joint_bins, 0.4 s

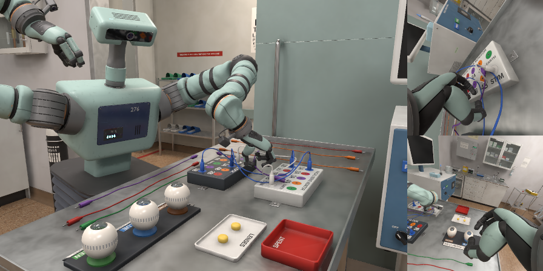R joints 112 113 -47 123 -83 88 -145, 380 -240 1191, 0 50 -86, 100 0 0, 10, tips 14 23 90, 15 56 91, 5 36 63. L joints 121 44 -103 93 127 -124 149, 556 161 924, -25 24 -94, -72 -70 1, 7, tips 15 -25 91, 15 -54 92, 6 -36 62. Torso joints 156. Base. Camera 1063 -518 1194, -71 67 -21, 69 73 0

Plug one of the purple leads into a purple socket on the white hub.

128 128 128 128 128 128 128 32 128 128 128 128 128 128 128 128 128 123 126 127 128 122 132 129 23 128 128 128 128 128 128 128 128 128 128 128 128 128
